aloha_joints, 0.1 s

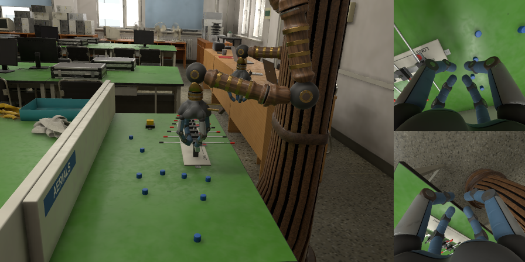R joints -7 -53 40 132 31 -87 -119, 122 -481 164, 0 0 -100, -13 99 0, 39, tips 0 -29 179, 29 0 179, 0 29 179, -29 0 179. L joints -19 -22 14 125 6 -103 -49, 371 240 137, 0 -1 -100, -55 84 -1, 32, tips 0 29 177, 23 0 176, 0 -23 176, -23 0 176. Torso joints 637. Base. Camera 339 1572 624, 1 -95 -31, -100 -3 4
[-0.340, -0.379, 0.248, 2.174, 0.103, -1.801, -0.861, 0.17, 0.000, 0.029, 0.177, 0.023, 0.000, 0.176, 0.000, -0.023, 0.176, -0.023, 0.000, 0.176, -0.125, -0.925, 0.702, 2.311, 0.540, -1.526, -2.073, 0.20, 0.000, -0.029, 0.179, 0.029, 0.000, 0.179, 0.000, 0.029, 0.179, -0.029, 0.000, 0.179, 0.637, 0.000, 0.000, 0.000]

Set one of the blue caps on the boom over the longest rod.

[-0.285, -0.399, 0.358, 2.157, 0.142, -1.772, -0.951, 0.10, 0.000, 0.019, 0.173, 0.013, 0.000, 0.170, 0.000, -0.012, 0.170, -0.012, 0.000, 0.170, -0.125, -0.925, 0.702, 2.311, 0.539, -1.526, -2.072, 0.20, 0.000, -0.030, 0.179, 0.030, 0.000, 0.179, 0.000, 0.029, 0.179, -0.029, 0.000, 0.179, 0.637, 0.000, 0.000, 0.000]
